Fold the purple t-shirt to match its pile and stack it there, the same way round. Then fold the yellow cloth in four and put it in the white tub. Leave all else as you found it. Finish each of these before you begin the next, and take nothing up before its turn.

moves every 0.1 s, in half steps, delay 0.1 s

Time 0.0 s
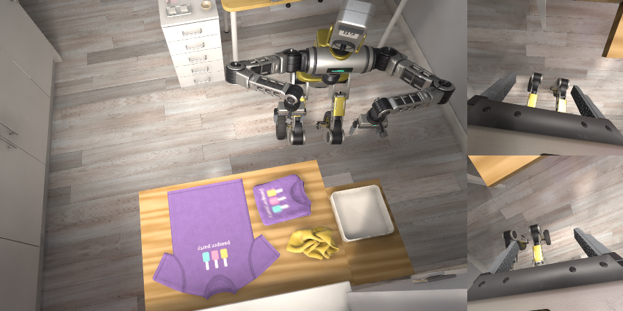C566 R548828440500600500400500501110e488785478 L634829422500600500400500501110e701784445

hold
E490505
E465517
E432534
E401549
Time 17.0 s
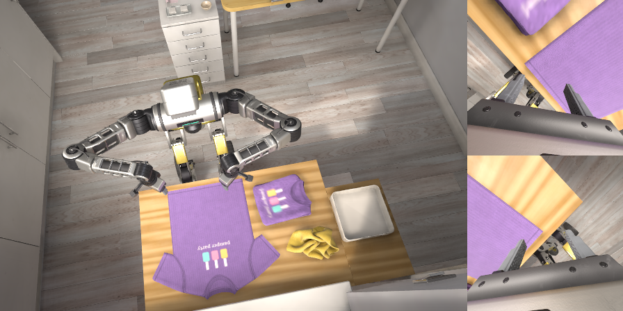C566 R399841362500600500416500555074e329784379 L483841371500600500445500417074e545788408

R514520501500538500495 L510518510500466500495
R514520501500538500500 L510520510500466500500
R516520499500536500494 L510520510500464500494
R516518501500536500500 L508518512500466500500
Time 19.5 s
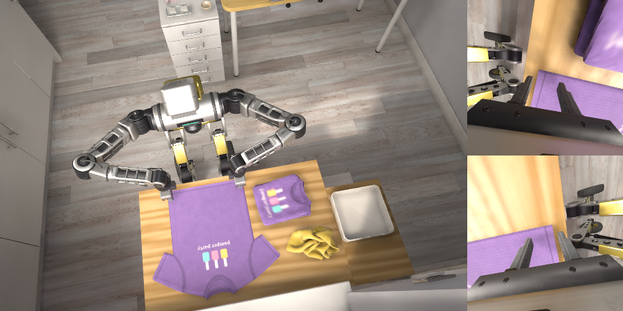C566 R409859362500600500482500598050e339787370 L489859376500600500518500402050e550795414

hold
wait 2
L500502500
R500504500 L500504500
R500506500 L500506500
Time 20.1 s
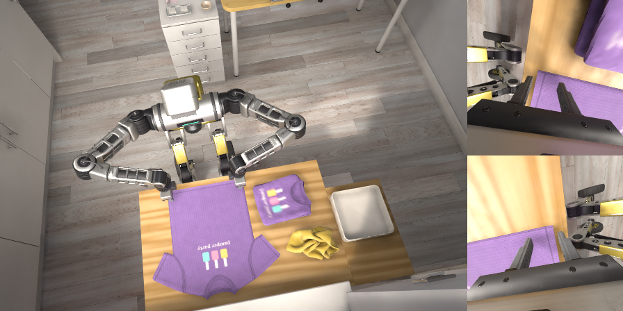C566 R409859362500600500482500598050e339787370 L489859376500600500518500402050e550795414

R500508502 L500508500
R500506500 L500508500
R500506500 L500506500
R500506500 L500506500
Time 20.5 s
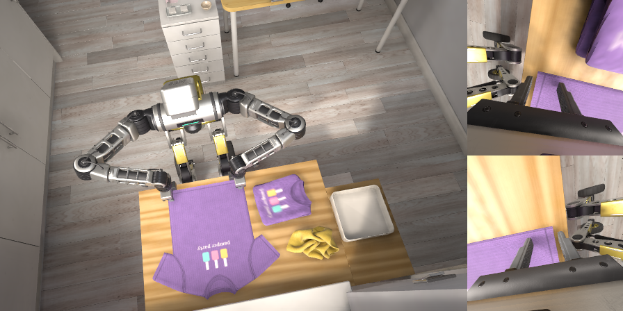C566 R409860362500600500482500598050e339788369 L489861376499600500518500402050e550796413

R500506500 L500506500
R500506500 L500506500
R500506500 L500506500
R500506500500498500495 L500504500500500500495
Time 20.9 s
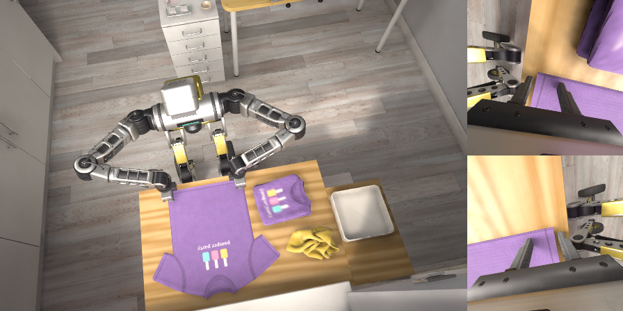C566 R409862362500600500482500598050e339788369 L489862376499600500518500402050e550797413

R500506500 L500504500
R500506500500500500500 L500506500
R500508500 L500506500
R500510500500500500495 L500508500502500500495
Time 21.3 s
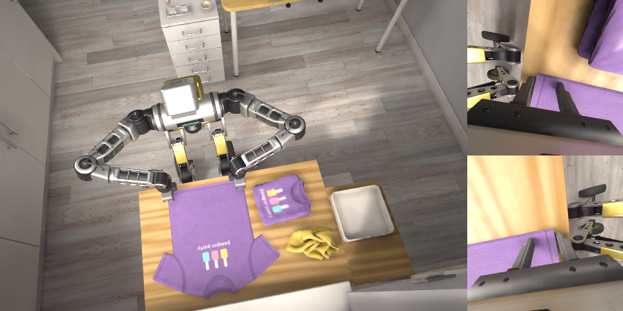C566 R409863362500600499482501598045e339789369 L489863376500600499518499402045e550797413

hold
hold
hold
R499508504504500501493 L500506502502500500493
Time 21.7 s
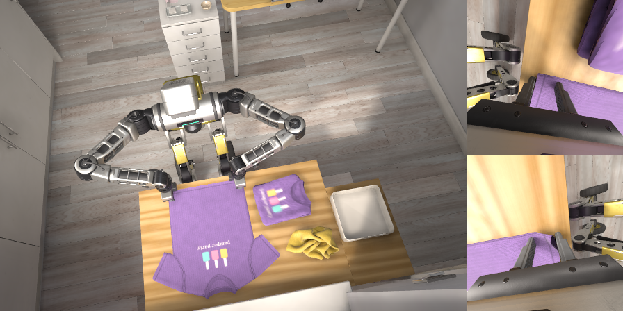C566 R409863362501600498482502598040e339789369 L489863376499600499518499402040e550797413

hold
R497508504
hold
R499506504502500500495 L500508502502500498495
hold
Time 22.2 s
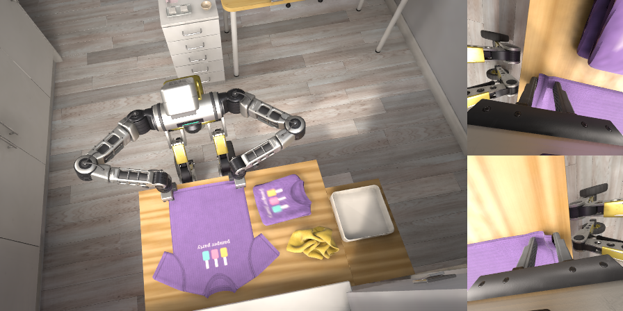C566 R409863362501600499482501598029e339789369 L489863376499600499519499402029e550797413

R497508504 L501506504
hold
R497508504504500503495 L500506502502502500495
hold
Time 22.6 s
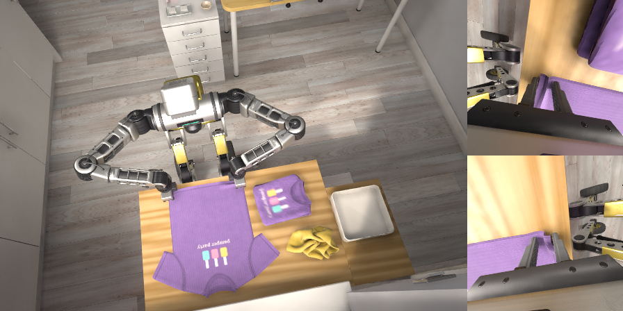C566 R409863362500600499481501598024e339789369 L489863376500600499518499402024e550797413

L500508502
hold
R499508504502500500494 L500506502504500501494
hold
L502506502502500500500
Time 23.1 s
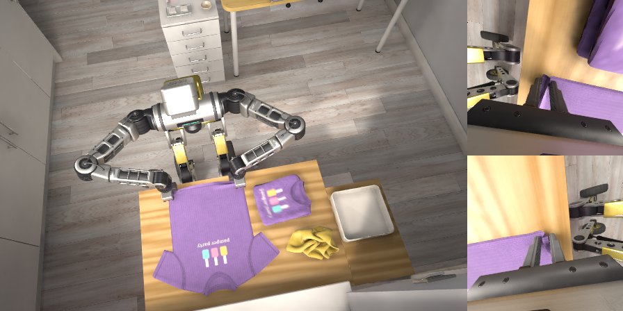C566 R409863362501600498481502598018e339789369 L489863376499600499518500402018e550797413

R497506504
R497506504504500501495 L500508502502500500495
hold
R500508502
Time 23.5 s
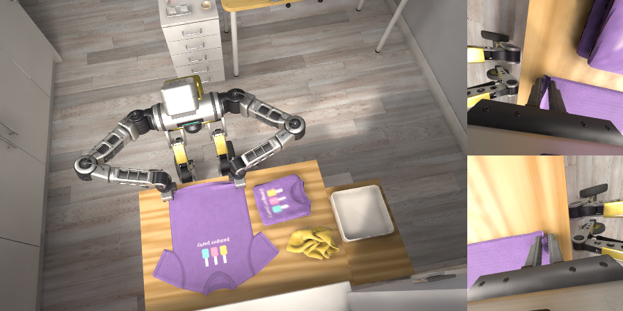C566 R409863362501600499481501598014e339789369 L489863376499600499518499402014e550797413

L501506504
R500508502502500500496 L502506502502500498495
hold
R497506504 L500508502
hold
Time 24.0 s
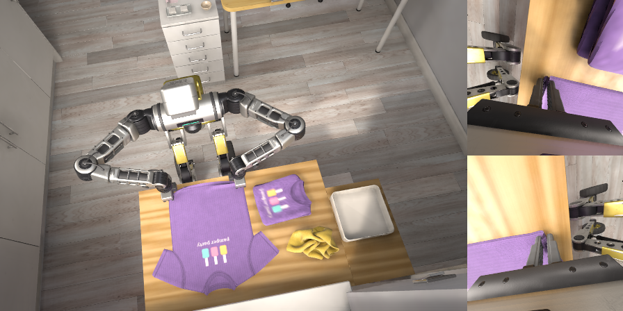C566 R409863362501600499481501598010e339789369 L489863376500600500518500402010e550797413

R499506504502500502497 L500506502502500500496
hold
R500508502
hold
